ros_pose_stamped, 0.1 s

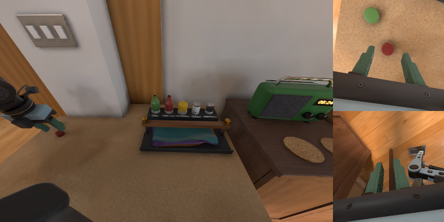R 269 -430 62, 1 0 -100, -100 -1 -1, 20. L 366 572 47, 22 10 -97, 41 -91 0, 52. Base. Head 22 38. Camera 248 32 379, 73 29 -62, 37 -93 0
right_pose: {position: {x: 0.2688, y: -0.4303, z: 0.0619}, orientation: {x: -0.710, y: 0.705, z: -0.002, w: 0.004}}
right_gripper: {position: 0.0198}
left_pose: {position: {x: 0.3660, y: 0.5724, z: 0.0473}, orientation: {x: -0.970, y: -0.210, z: -0.118, w: 0.028}}
left_gripper: {position: 0.0516}
base: {forward: 0.0000, left: 0.0000, turn_left: 0.000}
head: {pan: 0.382, tilt: 0.663}

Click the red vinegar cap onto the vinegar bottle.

right_pose: {position: {x: 0.2685, y: -0.4301, z: 0.0618}, orientation: {x: -0.710, y: 0.704, z: -0.003, w: 0.004}}
left_pose: {position: {x: 0.3665, y: 0.5725, z: 0.0458}, orientation: {x: -0.970, y: -0.210, z: -0.118, w: 0.028}}
left_gripper: {position: 0.0376}
